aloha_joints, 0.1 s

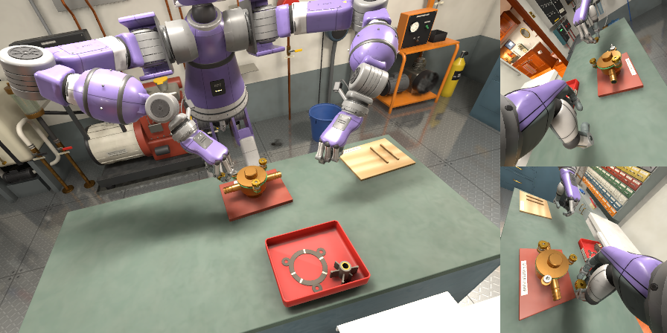R joints 133 51 -122 128 -120 39 -135, 435 -84 147, 0 0 -100, 69 72 0, 15, tips 15 32 124, 25 63 125, 6 61 125, -10 43 56. L joints 126 67 -118 106 114 -40 -42, 471 225 122, 0 0 -100, -42 91 0, 16, tips 17 -25 107, 17 -68 108, 6 -43 74, -10 -40 66. Torso joints 434. Base. Camera 952 -94 607, -74 14 -66, 28 95 -12
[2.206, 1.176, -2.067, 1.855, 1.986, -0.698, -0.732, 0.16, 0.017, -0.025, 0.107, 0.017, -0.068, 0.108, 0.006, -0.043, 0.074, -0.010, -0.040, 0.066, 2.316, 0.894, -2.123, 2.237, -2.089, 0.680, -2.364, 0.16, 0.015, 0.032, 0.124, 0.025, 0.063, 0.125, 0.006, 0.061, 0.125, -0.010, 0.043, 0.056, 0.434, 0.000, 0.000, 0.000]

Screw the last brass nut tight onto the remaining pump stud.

[2.206, 1.175, -2.066, 1.855, 1.985, -0.698, -0.731, 0.16, 0.018, -0.025, 0.107, 0.017, -0.067, 0.108, 0.006, -0.043, 0.074, -0.010, -0.040, 0.065, 2.272, 0.844, -2.089, 2.320, -2.169, 0.712, -2.302, 0.01, 0.017, 0.051, 0.117, 0.022, 0.051, 0.121, 0.006, 0.053, 0.122, -0.010, 0.043, 0.056, 0.434, 0.000, 0.000, 0.000]
